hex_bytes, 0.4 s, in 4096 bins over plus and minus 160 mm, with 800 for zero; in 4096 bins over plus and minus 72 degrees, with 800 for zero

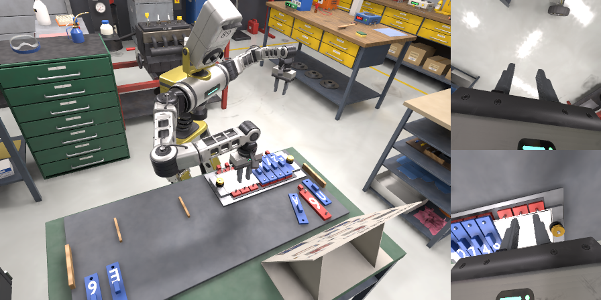R 122 750 756, 2 100 -4, -89 0 -46, 26. L 336 676 1345, 0 100 0, -79 0 62, 40. Base. Camera 860, 4 63 77, 100 -7 0

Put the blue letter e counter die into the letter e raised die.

9BBD2F81A8028317FFC2F800800800800800800A22800800800
